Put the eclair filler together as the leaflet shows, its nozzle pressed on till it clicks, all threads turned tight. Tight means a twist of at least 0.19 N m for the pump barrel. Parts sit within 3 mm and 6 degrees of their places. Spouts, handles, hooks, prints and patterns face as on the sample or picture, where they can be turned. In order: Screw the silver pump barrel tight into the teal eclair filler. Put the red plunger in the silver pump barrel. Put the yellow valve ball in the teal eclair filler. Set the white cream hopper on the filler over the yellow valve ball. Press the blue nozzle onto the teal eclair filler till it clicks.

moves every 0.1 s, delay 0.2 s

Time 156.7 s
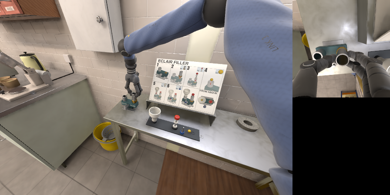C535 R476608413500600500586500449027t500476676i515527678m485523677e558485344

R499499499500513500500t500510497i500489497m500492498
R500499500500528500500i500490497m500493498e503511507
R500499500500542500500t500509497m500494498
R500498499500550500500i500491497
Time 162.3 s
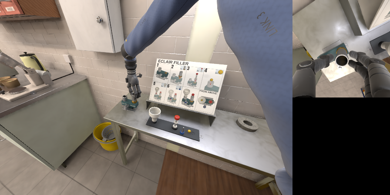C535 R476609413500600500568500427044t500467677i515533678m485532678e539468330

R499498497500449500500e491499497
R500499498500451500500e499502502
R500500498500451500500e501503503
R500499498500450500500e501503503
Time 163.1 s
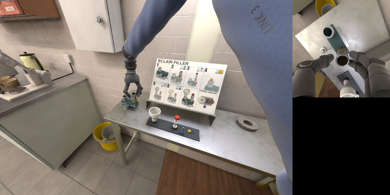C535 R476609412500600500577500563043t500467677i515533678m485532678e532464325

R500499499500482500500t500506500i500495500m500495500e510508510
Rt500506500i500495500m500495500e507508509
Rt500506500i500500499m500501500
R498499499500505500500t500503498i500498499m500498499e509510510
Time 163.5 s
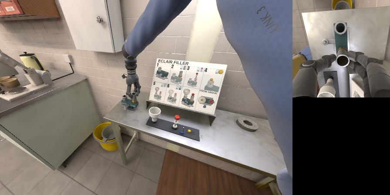C535 R476609412500600500547500588031t500474677i515527678m485527678e536465327

R498499499500516500500t500506497i500495498m500495498e522518520
R499499500500529500500t500508496i500491498m500491497e531526527
R499499500500542500500i500492498
R499499500500551500500
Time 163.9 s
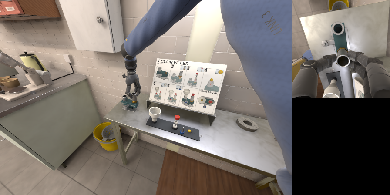C535 R476609412500600500561500579029t500476676i515527678m485528678e542469331

R499498500500555500500i500494499
R499499500500555500500
R499499500500555500500m500493499
R499498500500555500500
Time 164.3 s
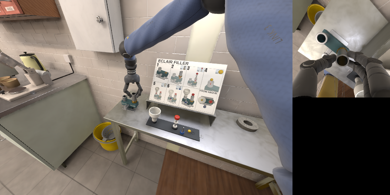C535 R476609412499600500599500517028t500475676i515526678m485526678e552477339

R500499499499555500500
R500499499499554500500
R500499499500549499500
R500499499500544499500e501512507
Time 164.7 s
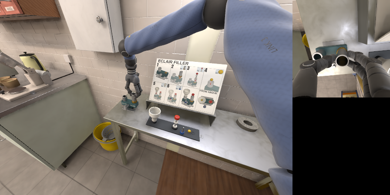C535 R476609413499600500580500440028t500475676i515525678m485525678e559487345

R500499499500545500500e501509505
R500499498500548500500
R500499498500551500500
R500499498500552500500
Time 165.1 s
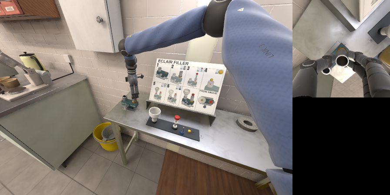C535 R476609413500600500524500403028t500475676i515525678m485525678e562492348

R500499498500552500500
R500499498500551500500e503518508
R500499498500550500500
R499499497500550500500
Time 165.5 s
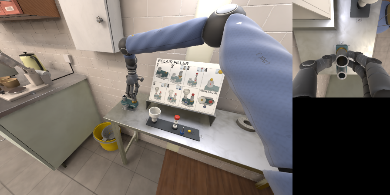C535 R477609413500600500450500414028t500474676i515525678m485525678e566500352

R499499497500550500500e502517507
R499499497500550500500
R499499497500549500500
R499499497499548500500e499512505
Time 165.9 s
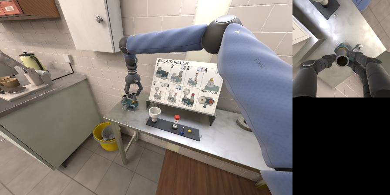C535 R477609412500600500405500470028t500475676i515525678m485525678e568507355

R498499497499546500500e495498500
R498499497500544500500
R498498497500544500500e498507503
R498499498500544500500e496501501
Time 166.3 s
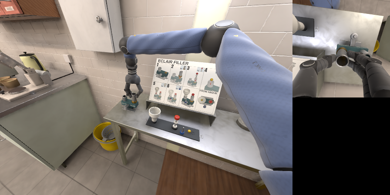C535 R477609412500600500408500538028t500475676i515525678m485526678e569510356

R497499498500546500500e493497500
R497498498500548500500
R497499498500545500500e497503501
R498499499500539500500e493487496
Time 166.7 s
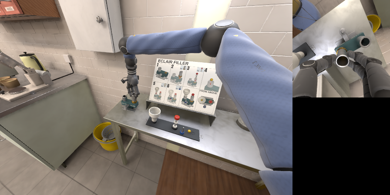C535 R476609412500600500452500588028t500475676i515526678m485526678e569510356

R498498498500528500500e492482494
R498499498500513500500
R499499499
hold
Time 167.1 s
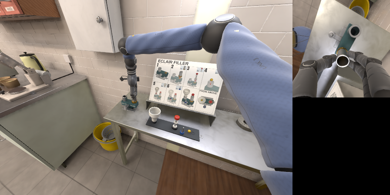C535 R476609411500600500499500600028t500476676i515526678m485526678e568506355

hold
Rt500504499i500497499m500496499e496497499
R499499499500499500500t500499500i500499500m500500501
Rt500498500i500502500m500502500
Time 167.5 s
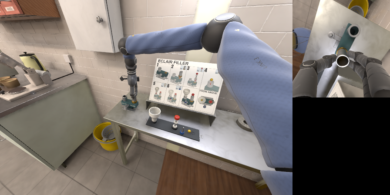C535 R476609411500600500500500600028t500476676i515526678m485526678e568505354

R499499499500496500500t500497500i500503500m500503500e497498499
R499499499500485500500t500496500i500504500m500504500e495495498
R500498499500473500500t500494500i500506500m500506500
R500499499500461500500t500494500i500504500m500503500
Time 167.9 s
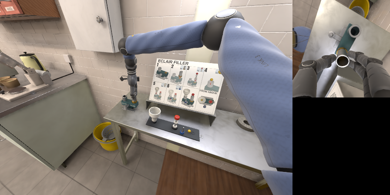C535 R476609412500600500495500600033t500473676i515528678m485529679e567503353

R500499499500454500500m500502499e492486494
R500499499500450500500
R500498499500448500500
R500499500500448500500e489484492
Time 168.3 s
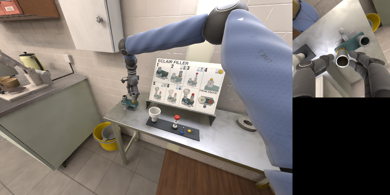C535 R476609412500600500439500580043t500467676i515533678m485532678e565498351

R500499501500448499500
R499498500501448500500
R499498500500447500500e488484491
R500498501500447500500
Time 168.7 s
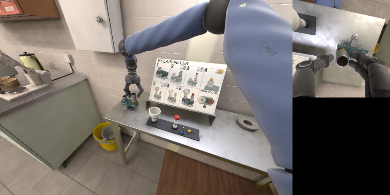C535 R477609412500600500401500514044t500466676i515533678m485533678e561490347

R498499500500446500500e482482489
R498499500500445500500
R498499500501445500500
R498499500501446500500e481485488
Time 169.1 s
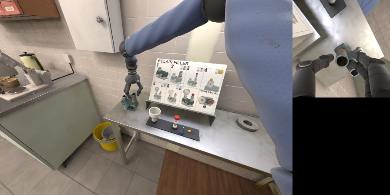C535 R477609413500600499420500440044t500466676i515533678m485533678e556482342

R498498500500445500500
R498498499500445500500
R498499499500445500500e478488487
R498499499500445500500
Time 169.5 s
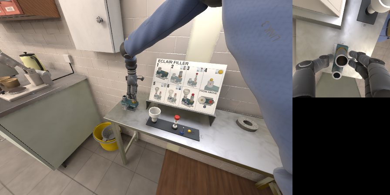C535 R476609413500600500490500401044t500466676i515533678m485533678e548474336

R498499498500445500500
R498499498500447500500e478491488
R498498499500450501500
R498498498500452501500
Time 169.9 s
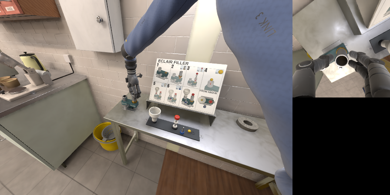C535 R476609413501600500565499424044t500466676i515533678m485533678e539468330

R499499498500452500500e492499497
R499499498501452500500e499502502
R500499498500453500500e501503503
R500499498500453500500e500503502
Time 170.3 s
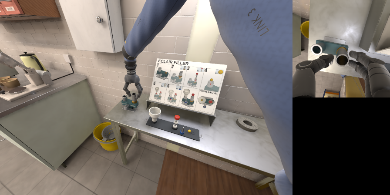C535 R476609413500600500599500486044t500466676i515533678m485533678e532465325

R500499497500452500500e500503502
R500499497500452500500e501503503
R500498498500455500500t500505500i500494500m500495500e503503504
R500498499500460500500e507506508
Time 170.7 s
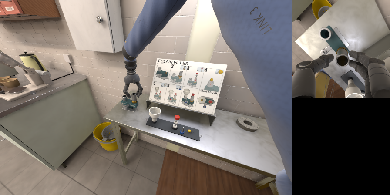C535 R476609412500600500584500554044t500466676i515533678m485533678e532464325

R500499499500470500500e511508510
R500500499500485500500t500505500i500494500m500495500e510508510
Rt500504500i500494499m500495500e507507508
Rt500505500i500499499e506507508
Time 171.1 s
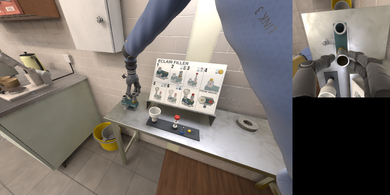C535 R476609412500600500549500587035t500471676i515528678m485529678e535465326

R498498498500506500500t500501500i500498499m500499500e511510511
R498499498500519500500t500503499i500495499m500497499e523518520
R498499499500532500500t500506498i500492498m500494498e529526526
R499499500500544500500t500508497i500490497m500491497
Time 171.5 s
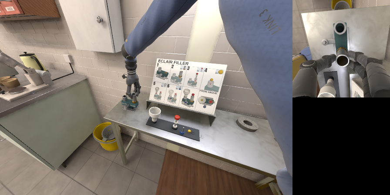C535 R476609412500600500552500586031t500474677i515527678m485527679e539467329

R498499500500553500500i500491498
R498499499500556499500
R498499499500555500500m500493498
R499499500500555500500
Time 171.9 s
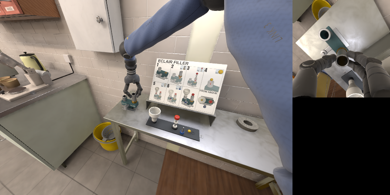C535 R475609412500600500594500535028t500475676i515525678m485526678e550476337

R499499500500555500500
R499499500499555500500
R499499500500553500500
R500499499500548500500e506519511
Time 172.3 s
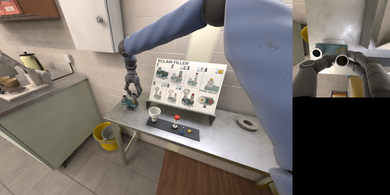C535 R476609413500600500590500455028t500474676i515525678m485525678e557485344

R500499499500544500500e502511506
R500499499500545500500
R500499499500549500500
R500499499500551500500e505520510
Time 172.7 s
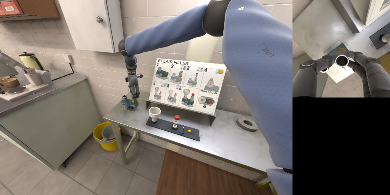C535 R476609413500600500547500412028t500474676i515524678m485525678e561492348

R500499499500552500500
R500499498500552500500
R500499498500551500500e504519509
R500499498500551500500
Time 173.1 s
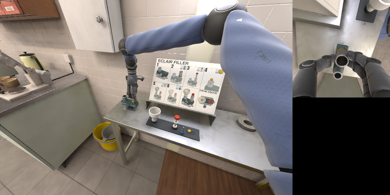C535 R476609413500600500475500403028t500474676i515524678m485525678e565498351

R500499498500550500500
R500499497500550500500e502515506
R499499497499550500500
R499499497500549500500
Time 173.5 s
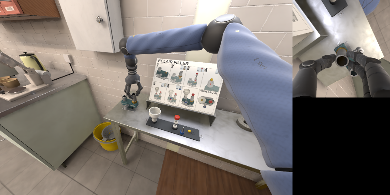C535 R477610413500600500411500454028t500474676i515524678m485525678e568506355

R499499497500548500500e500511504
R499499497500546500500e497499500
R498498497500544500500
R498498497500543500500e498507503
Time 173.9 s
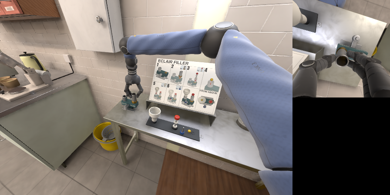C535 R477609412500600500403500525028t500474676i515524678m485525678e569511356

R498499497500544500500e496499500
R498499497500546500500e495498500
R498498497500548500500
R498499498500545500500e496500500
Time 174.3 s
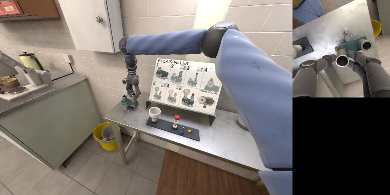C535 R477610412500600500438500578028t500475676i515525678m485525678e569511356

R498499498500538500500e492483494
R498498498500524500500e492482494
hold
R499499498500502500500
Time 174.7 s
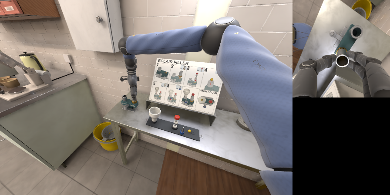C535 R476609411500600500494500600028t500475676i515525679m485526678e568508355

hold
hold
Rt500507498e496497499
R498498498500498500500t500503499i500497499m500497499e494492497
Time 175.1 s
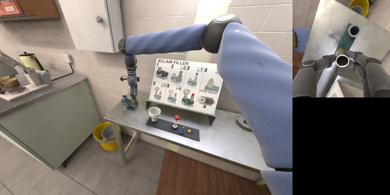C535 R476610412500600500499500600028t500475676i515525679m485526678e568506354

Rt500499500i500501500m500501500
R499499498500496500500t500498500i500502500m500502500
R499499499500485500500t500497500i500503500m500503500
R499499499500471500500t500496500i500503500m500504500
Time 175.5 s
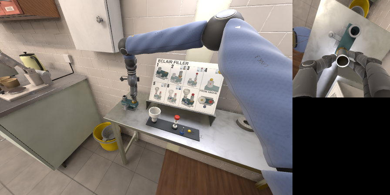C535 R476610411500600500497500600030t500474676i515527679m485527678e567503353

R499499499500459500500t500494500i500506499m500506500e493488495
R500499499500452500500i500504499m500503500
R500498500500448500500t500496500
R500498500500448500500e489483492
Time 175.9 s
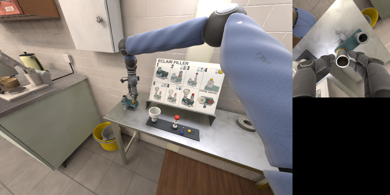C535 R476610412500600500453500588040t500469676i515531678m485532678e566500352

R500499500500448499500
R500498500501447499500
R499499500500447500500e489484491
R500499501500448500500
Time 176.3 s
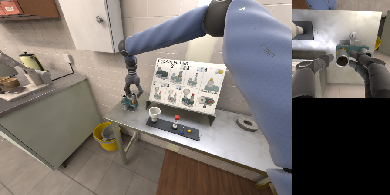C535 R477610412500600500408500539044t500466676i515533678m485532678e562492348

R499499500500448500500e485483490
R498499500500446500500
R498498500500445500500
R498498500500445500500e481484488
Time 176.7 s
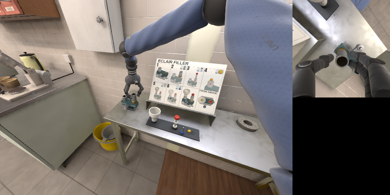C535 R477610412500600500411500454044t500466676i515533678m485532678e557484344

R499499500500445500500
R498498500501445500500
R497499499500445500500e479486487
R498499499500446500500
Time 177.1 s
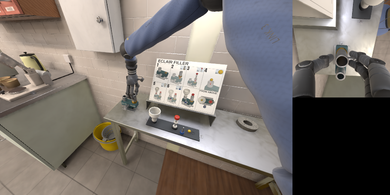C535 R477610413500600499473500404044t500466676i515533678m485532678e550476338

R498499499500446500500
R498499499500445500500e477490487
R498498498500446500500
R498498498500449501500
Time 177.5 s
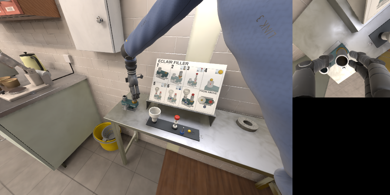C535 R476610413501600500551499414044t500466676i515533678m485532678e541470332

R499499498500451501500
R499499498500452500500e491499497
R499499498500452500500e499502502
R499499498500452500500e502503503
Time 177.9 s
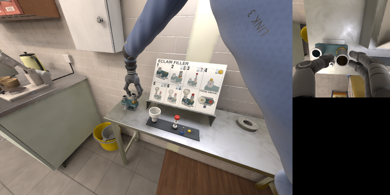C535 R476610413500600500596500472044t500466676i515533678m485532678e532465326

R500499498500452500500e501503502
R500499497500452500500e501503502
R500499497500453500500e501502502
R500498498500456500500t500504500i500496500m500495500e503504504
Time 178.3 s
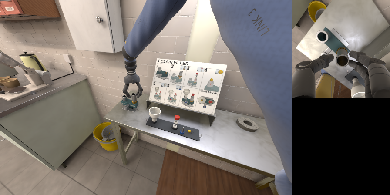C535 R476610412500600500591500542044t500466676i515533678m485532678e532465325

R500498499500461500500e509506508
R500499499500473500500i500496500m500495500e511508510
R499499499500488500500t500504500i500496500m500495500e509507509
Rt500504500i500496500m500495500e507507508
